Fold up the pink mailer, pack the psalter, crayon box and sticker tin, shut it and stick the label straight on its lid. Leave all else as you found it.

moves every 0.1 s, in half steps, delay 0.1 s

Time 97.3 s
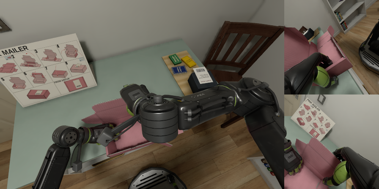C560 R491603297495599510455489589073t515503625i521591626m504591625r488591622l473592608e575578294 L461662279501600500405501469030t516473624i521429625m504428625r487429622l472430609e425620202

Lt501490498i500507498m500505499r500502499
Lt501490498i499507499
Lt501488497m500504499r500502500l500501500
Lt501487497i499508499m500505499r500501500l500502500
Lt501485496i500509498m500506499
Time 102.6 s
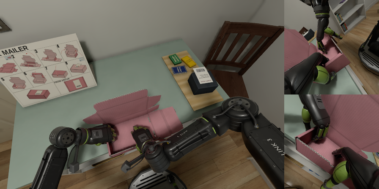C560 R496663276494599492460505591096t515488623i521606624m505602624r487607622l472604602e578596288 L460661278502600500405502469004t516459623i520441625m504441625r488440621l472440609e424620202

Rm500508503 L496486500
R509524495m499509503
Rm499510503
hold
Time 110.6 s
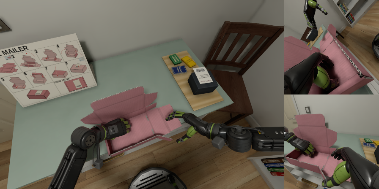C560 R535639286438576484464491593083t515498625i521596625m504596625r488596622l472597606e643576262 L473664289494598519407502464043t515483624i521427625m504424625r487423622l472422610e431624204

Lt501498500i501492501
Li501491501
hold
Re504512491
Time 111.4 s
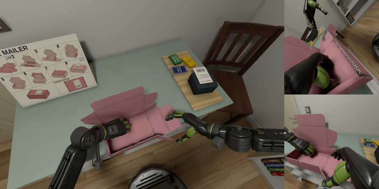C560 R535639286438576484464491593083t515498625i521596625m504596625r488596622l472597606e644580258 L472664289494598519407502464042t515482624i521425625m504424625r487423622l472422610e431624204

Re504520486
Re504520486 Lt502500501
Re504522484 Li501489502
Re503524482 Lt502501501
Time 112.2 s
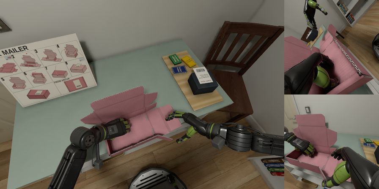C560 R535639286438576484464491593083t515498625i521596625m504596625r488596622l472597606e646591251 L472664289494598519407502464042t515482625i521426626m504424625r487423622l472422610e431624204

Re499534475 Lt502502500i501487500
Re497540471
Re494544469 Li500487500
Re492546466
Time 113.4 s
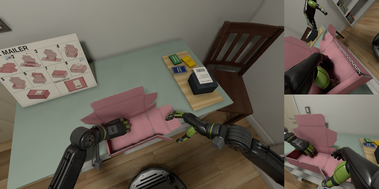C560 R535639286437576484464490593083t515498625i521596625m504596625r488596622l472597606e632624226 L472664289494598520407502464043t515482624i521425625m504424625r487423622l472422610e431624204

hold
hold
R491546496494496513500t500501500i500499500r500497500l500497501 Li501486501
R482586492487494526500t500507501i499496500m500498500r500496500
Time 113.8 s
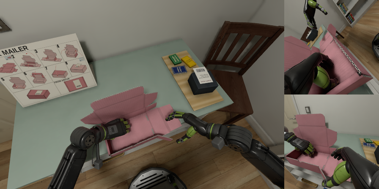C560 R534642285435574482463491593083t515498625i521596625m504596625r488596622l472596606e632624225 L472664289494598519407501464043t515482624i521424625m504424625r487423622l472422610e431624204

R471582510488498523500t500504500i500496500m500496500 Li501485501
R460556535492500514500t500510501i500495501 Lt502505501
R458530564490500506500t500500499i500499500
R464512581488500503500t500507500i500495500m500497500
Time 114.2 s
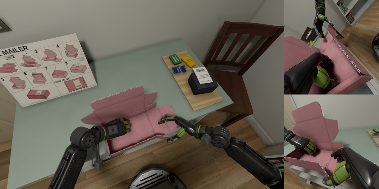C560 R526655292427563475463494593071t515505625i521591626m504592625r488592622l472594607e625628230 L472664289494598520407501464043t515482625i521424625m504424625r487423622l472422610e431624204

R459504568488500500500t501516500i500490500m500495500r500494500l500495502
R445502541493500500500t500498499i500502499m500501500r500500499l501498501 Lt501506500
R427502506t500493499m500502500r500501500
R426500480499502498500t500488499i500507500l500502499 Li500485501
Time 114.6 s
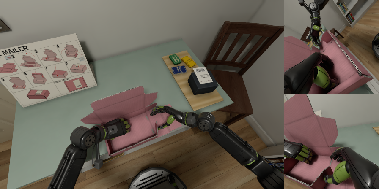C560 R515656301427561471462499593069t514506624i521589625m504591625r488591621l473592608e613632240 L472664289494598519407501464045t516484625i521424625m504424625r487423622l472422610e431624204

R492498493t501491499
R570496524e548476500
R611498544t502496500l500501500e571460503 Lt501503500
R612498548t501502500e564458507 L502526499t501502500i501487500
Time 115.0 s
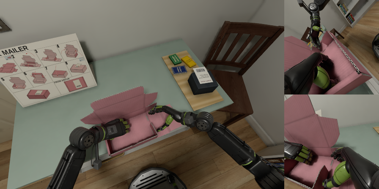C560 R523655304427562471463500593079t515498624i521592626m504592625r488592622l472593607e619629240 L472664289495598520407502464047t515485624i521423626m504424625r487423622l472422610e431624204

R588498567e534468522 Li501487500
R559500589t499504500
R511500607 Li501493500
R466500605 Lt500494500i500501500m500502500
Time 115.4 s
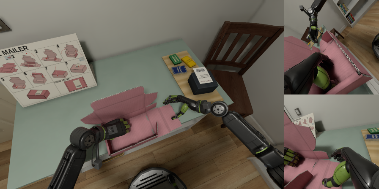C560 R537655319427562471463499593076t515501624i521592626m504592625r488592622l472593608e623625245 L472664289495598520407502464047t515486624i521423626m504424625r487423622l472422610e431624204

R429500569500500500500 Lt500489499i500505499m500503499
R412502524 Lt501483498i500508499m500504499
R419502476
R439502443 Lt502488499i500505500m500501500
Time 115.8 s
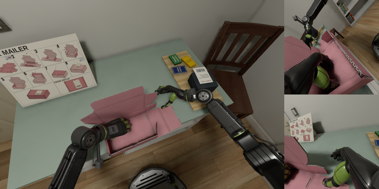C560 R521655328427561471463500593075t515501624i521592626m504592625r488592622l472593608e606627257 L473664290494598519407502464034t515476623i521427624m504427624r487423622l472422610e431624204

R480502422 Lt501497500i500502501m500499501
R516500412 Lt500503501i500500501m500498501
R533500409 Lt500505501i500499501
R523500417 Lt500506501m500498500
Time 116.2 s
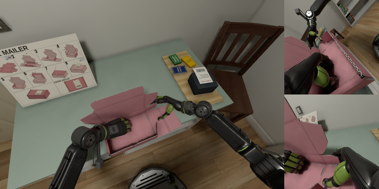C560 R521656310426562472464499593076t515501624i521593626m504592625r488592622l472593608e616629245 L473664290495598519407502464031t515472623i521427624m504426625r487423622l472422610e431624204

R475500433 Lt500507501i500498501
R425500451t500499501i500498500m500501500r500501500l500501500 Lt500507501
R404500463 Lt501507501
R410500469 Li501497501
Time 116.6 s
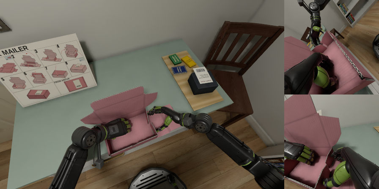C560 R511656299426561472463499593076t513501625i520592626m504592625r488593622l472593608e611634240 L473664290495598520407502464033t514474623i520428624m504425625r487423622l472422610e431624204

R442500480t502500500
R485500497t502498500 Lt500507501
R530500512t501504500i500497500m500499500 Li500498501
R563500526t501509500i500494500m500497500r500499500l500501500
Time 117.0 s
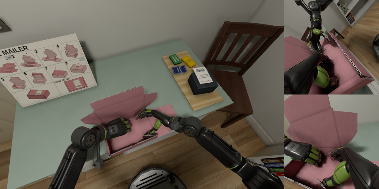C560 R506656297427562471463499593075t515502625i521591626m504592625r488593622l473593608e608635239 L473664290495598520407502464035t515475623i521426624m504425625r487423622l472422610e431624204

R576498532t500515500i500492500m500495500
R572500532t500510500i500496500m500497500
R543500519t500492499i500505500m500502500 Lt501506501m500499500
hold
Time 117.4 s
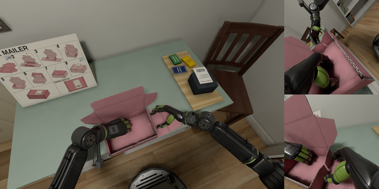C560 R520656303427561471463499593057t515514625i521585626m504588625r488592622l472594608e618630241 L473664290495598520407502464035t514476623i520427624m504425625r487423622l472422610e431624204

Rm500503500
Rt500496500
hold
L498500501500500500500
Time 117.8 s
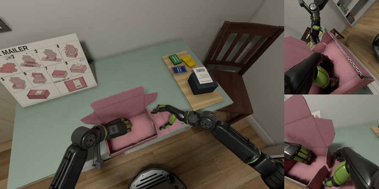C560 R521656302426561471463499593074t515502624i521591626m504591625r488592622l472594608e619629241 L473664290495598520407502464036t514476623i520427624m504424625r487423622l472422610e431624204

hold
hold
hold
hold
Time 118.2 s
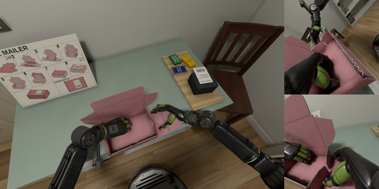C560 R520656303427561471463500593074t515502624i521591626m504591625r488592622l472594608e619629241 L473664290495598520407502464041t516480624i521425625m504424625r487423622l472422610e431624204

R502498496
R504500495
hold
hold
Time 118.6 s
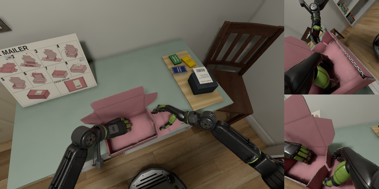C560 R521656302427561471463500593074t515502624i521591626m504591625r488592622l472594608e620629241 L473664290495598520407502464041t516480624i521425625m504424625r487423622l472422610e431624204

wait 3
R501498495
hold
R501498497
hold
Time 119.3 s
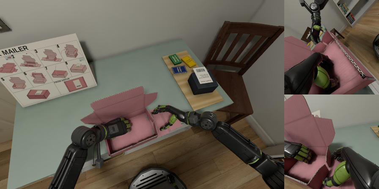C560 R521656302427561471463499593074t515502624i521591626m504591625r488592622l472594608e620629240 L473664290495598520407502464041t516480624i521425625m504424625r487423622l472422610e431624204

hold
R532492500516496507500t500496500i500505500m500505500r500504500l500503499
R564488502531494517500
R577488506536494518500t500492500i500508500m500508500r500508500l500506497e533494446
R578490508536494518500e494526427
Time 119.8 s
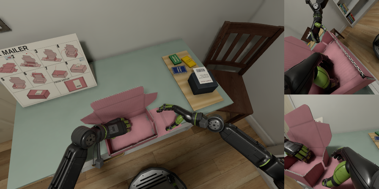C560 R532654303422559480461479590085t515497625i521597626m504597625r487597622l472597606e627626234 L473664290495598520407502464041t516480624i521425625m504424625r487423622l472422610e431624204

R577492509537494520500t500495500i500504500m500505500r500506500l500505498e470538429
R580502514543494521500t500495499i500504499m500505500r500505500l499506497e454540448
R578516519544494523500t500495499i500505499m500506500r500506500l499506497e444538475
R557546518537494520500t500496499e439534506
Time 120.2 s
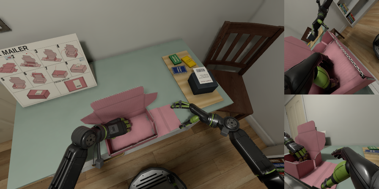C560 R550655307414550493463447577096t515490624i521603625m504604625r487605622l472603603e618634223 L473664290495598520407502464041t516480624i521425625m504424625r487423622l472422610e431624204

R523568512527494514500l500502499e438526525
R475550493514496508500e450520510
R444516479e468514489
R455500482e485508486
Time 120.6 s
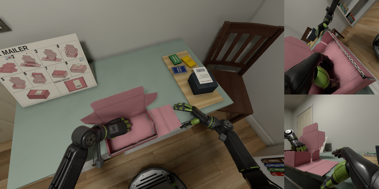C560 R547664307411545497466435568096t515488623i521606624m504606625r487607622l472604602e608639224 L473664290495598520407502464041t516481624i521425625m504424625r487423622l472422610e431624204

R483492491
R495470496
R494444497
R481428495501494497500
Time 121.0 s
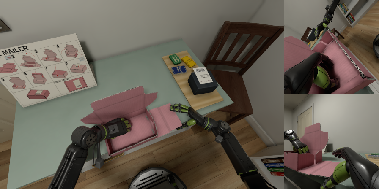C560 R544660306411545497465436568096t515488623i521606624m504606625r487607622l472604602e608639223 L473664290495598520407502464041t516481624i521425625m504424625r487423622l472422610e431624204

R467426491500486493500
R456426488500482488500
R447430485502480487500e533476545
R437434479503476485500
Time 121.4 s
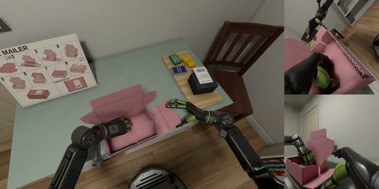C560 R535643303416552486452439563096t514487623i521606624m504606625r487607622l472604602e616634229 L473664290495598520407502464041t515481624i520426625m504424625r487423622l472422610e431624204

R428444475502474483500
R418456471503476482500t502502501
R414468467504476484500t502503501
R417480465504480484500
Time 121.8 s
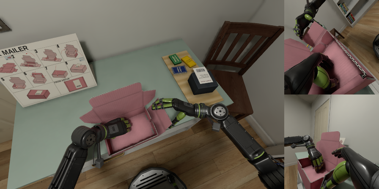C560 R519634297428563472433445550096t515486623i521606624m504606625r487607622l472605602e616630244 L473664290495598520407502464042t515481624i520425625m504424625r487423622l472422610e431624204

R433488472508482482500t501503501i500497501r500495500l500496502
R498486504511480475500t500504501i500498501m500497500r500497500l500498501
R565480536515476470500t500507502i500495501m500495500r500496500l500497501
R596478550519474468500t500505501m500495500r500497500
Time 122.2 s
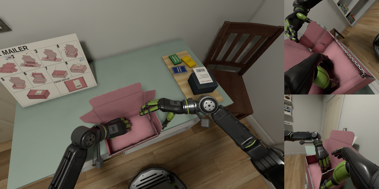C560 R518632298446577467416457534096t515490624i521602625m504603625r488603622l472602604e615623256 L473664290495598520407502464041t515481624i521425625m504424625r487423622l472422610e431624204

R597482548520472470500t500508502i500498500m500500501r500496500l500497502
R592492543524470477500t500511502i500499500m500500501r500496500
R588500539527470482500t500512502m500499500l500497502
R584504537528468484500t500510501i500501500
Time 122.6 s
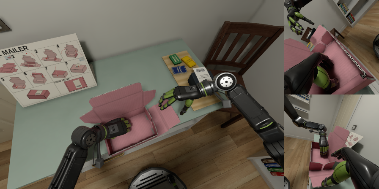C560 R539631308468591472405469508082t515501626i521594628m504602626r488599622l472599605e620612264 L473664290495598520407502464042t515481624i521425625m504424625r487423622l472422610e431624204

R582506533527470487500t500503498i500500498m500492499r500491500l500493503
R570522524520478495500t500501498i500499498m500489500r500491500l500496502
R556540516513486506500t500503498i500496498m500488500r500489500l501492503
R541548511510488510500t499502500i500493499m500489500r500496500l501497501
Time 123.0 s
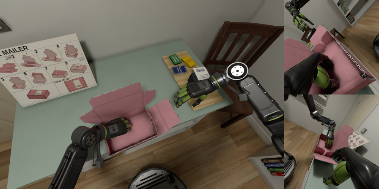C560 R555636314475595482405472486070t516506624i521592626m504591625r488589622l472593608e623609265 L473664290495598520407502464042t515481624i521425625m504424625r487423622l472422610e431624204

R530546508512488512500t499504500i500490500m500491500r500496500l500491501
R518548503510488513500t500504500i500490500m500495500r500496500l500495500
R507556500509488511500i500496500m500495500l500495500
R499570498508490509500t500504500i500496500m500495500r500495500l500495500
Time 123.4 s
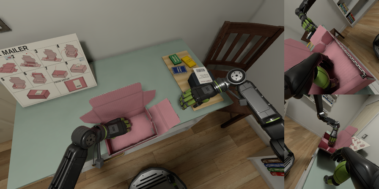C560 R560648316467593487410465476056t515511624i521581626m504582625r488584622l473585609e622613263 L473664290495598520407502464042t515481624i521426625m504424625r487423622l472422610e431624204

R490576494507494508500t500504500i500497500r500495500
R481552490505496504500t500504500r500495500
R471520487503498498500t500502500i500499500
R458484480504500491500t500499500i500501500m500501500r500499500l500501500
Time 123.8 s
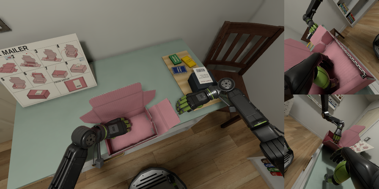C560 R556659315464593489412463471049t515515624i521578626m504578625r488579622l473580609e617617262 L473664290495598520407502464042t515481624i521426625m504424625r487423622l472422610e431624204

R449458476505502485500t500496500i500504500m500504500r500504500l500504500
R450448478508502477500t500495500i500505500m500506500r500506500e510480513
R453448479509500472500t500495500i500505500m500506500r500507500l500506500e502474524
R453448479510500469500t500495500i500505500m500507500r500505500l500505500e490478531
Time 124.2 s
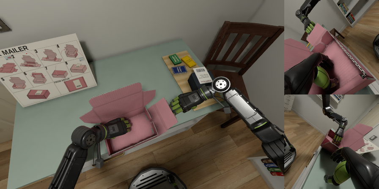C560 R546650310480598494407479470058t515510624i521583626m504583625r488584622l472585609e619614264 L473664290495598520407502464042t515481624i521425625m504424625r487423622l472422610e431624204

R451448480511498471500t500498500i500502500m500504500r500502500l500503500
R442452476507492480500
R432456475503490489500t500501500i500501500r500498500l500498500
R432472475500492500500t500506500i500499500m500499500
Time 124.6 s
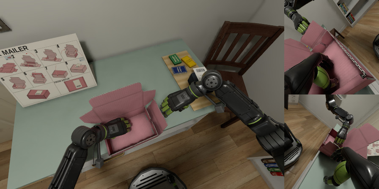C560 R534640306497600499406496465063t515508624i521585626m504587625r488586622l472587609e611611272 L473664290495598520407502464042t515481624i521425625m504424625r487423622l472422610e431624204

R439488475496494509500t501513500i500495500m500497500r500497500l500498500
R446500476491498517500t501521497i500490499m500494499
R449508476489500520500t501522497i500488499m500492499r500498500l500498500
R451514480488500523500t499493500i501500500m500498500l500498500
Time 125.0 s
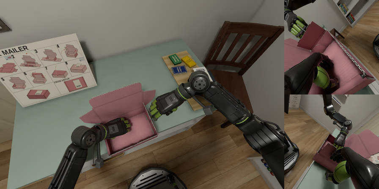C560 R521640301486599493408485464035t516527623i521577625m504578624r488583622l472585609e604615272 L473664290495598520407502464042t515481624i521425625m504424625r487423622l472422610e431624204

R455514482489498525500m500503501
R471510487494498517500i500506500m500506501
R489504493497500506500m500505501
Ri500505500m500504501
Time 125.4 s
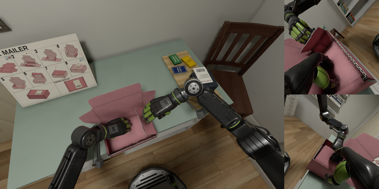C560 R515642298474596487411471464050t515514624i521578625m504580625r488582622l472584609e601619269 L473664290495598520407502464043t515483624i521426625m504424625r487423622l472422610e431624204

Ri500505501m500504501
Ri500505501
Rm500504500
Ri500504500
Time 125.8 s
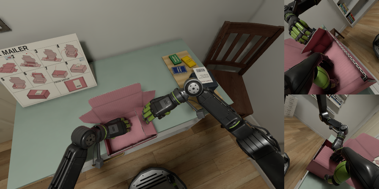C560 R515642298474596487411471464053t515513624i521580626m504582626r488582622l472584609e601619269 L473664290495598520407502464043t515483624i521426625m504424625r487423622l472422610e431624204

Ri500504500
R497502499m499500500r500499500l500499500
R482516497i500503500
R465532495502498496500t500497500i500506499m499502500r500502500l500503500
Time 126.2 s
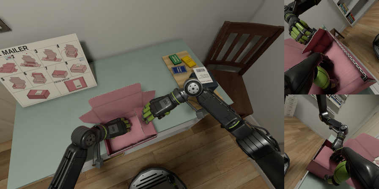C560 R513643298474596487411471464054t515513624i521581626m504583625r488581622l472583609e600620269 L473664290495598520407502464043t515483624i521426625m504424625r487423622l472422610e431624204

R464540493509498483500l500503500
R473540490514500473500t500501500i500502500m500502501r500499500l500499500
R483540491517502469500t501508500i500495500m501498500
R493542495517502469500t501518498i500489500m501494499r500494500l500494500
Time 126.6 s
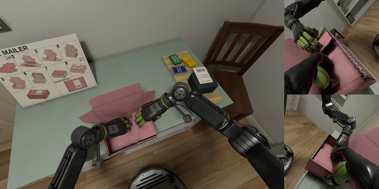C560 R507653297491599495408489462056t515513624i521585625m504584625r488582622l472583609e593620271 L473664290495598520407502464043t515482624i521426625m504424625r487423622l472422610e431624204

R502536499514500476500t502526496i500485499m501492499
R507532500509500483500t501519496i500490499
R507524500506500490500t502520496i499489499m500492500r500495500l500496500
R504518500503500494500t501519495i499489498m500493499r500494500l500494500
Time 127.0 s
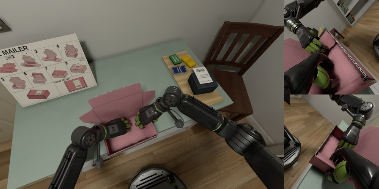C560 R509659298505600503408505462032t516527623i521573624m504575624r488577622l472579609e591619272 L473664290495598520407502464043t515483624i521426625m504424625r487423622l472422610e431624204

R504514500t501518495i500490498m500494499r500494500l500494500
R504508500501500502500t501519494i500491498m500494499r500494500l500494500
R507502500499500505500t502518495i500491499m500495500
R510498501497500506500t502519494i500489498m500495499r500497500l500497500
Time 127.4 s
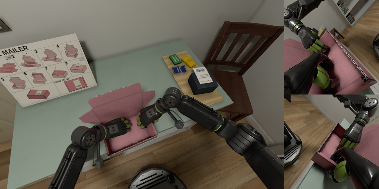C560 R510660299504600503408505462022t516532622i521569624m504570624r488570622l472571609e593620272 L473664290495598520407502464043t515482624i521426625m504424625r487423622l472422610e431624204

R511494503493500508500t502519494i500487497m500493499r500495498l500497500
R511492503493500511500t502520493i499484496m500491498r500494498l500497500
R508492502t502520492i499483495m500490497l500497500
Rt502522492i499482495m500490497r500496499l500497500
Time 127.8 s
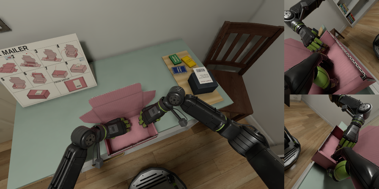C560 R512660299499600499407498462017t516535622i521567625m504568625r487567621l472568609e595620271 L473664290495598520407502464042t515481624i521424625m504424625r487423622l472422610e431624204

Rt502523491i500482495m500490497l500497500
Rt502523491r500497499
Rt502522490i499485495m500492497l500497500
Rt502519492i499487496m500494499l500497500
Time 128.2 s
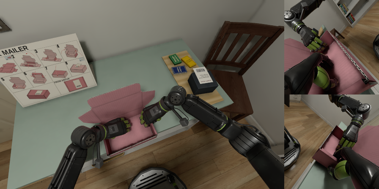C560 R512660299499600499407498462004t516541621i521560624m504561623r487563620l472565609e595620271 L473664290495598520407503464042t515482624i521426625m504424625r487423622l472422610e431624204

R502494499t502519492r500499500l500497500
R504494500i500486495m501494498
Rt502521491i499484494m501492497l500497500
Ri499483494m501491497r500499500
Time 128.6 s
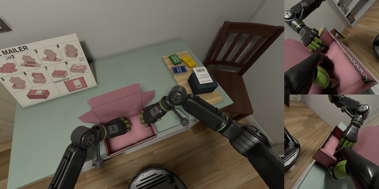C560 R512659299498600499407498462004t516542622i521561624m504561624r487563620l472561610e595620271 L473664290495598520407503464042t515482624i521425625m504424625r487423622l472422610e431624204

Rl501497499
R503496501t502522490m500490497l501497499
R503498501i499482493m500490496r500499500 L500494496
R502504499 L499452494
R501510497 L499400494502496499500t500501500i500499500
